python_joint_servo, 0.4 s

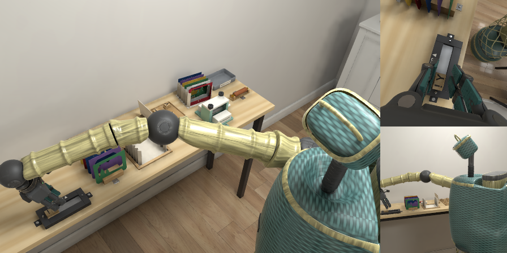R joints 105 -8 47 38 129 100 162, 916 61 76, -24 -32 -92, -80 60 0, 33. Torso joints 505. Base. Camera 327 723 1179, 13 -72 -68, -97 -23 6
arm.servo_j([1.841, -0.147, 0.827, 0.664, 2.246, 1.750, 2.836])
arm.gripper.move(0.033)
torso.move(0.505)
base.move(0.000, 0.000, 0.000)

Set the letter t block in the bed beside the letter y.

arm.servo_j([1.979, -0.047, 0.846, 0.842, 2.221, 1.758, 2.741])
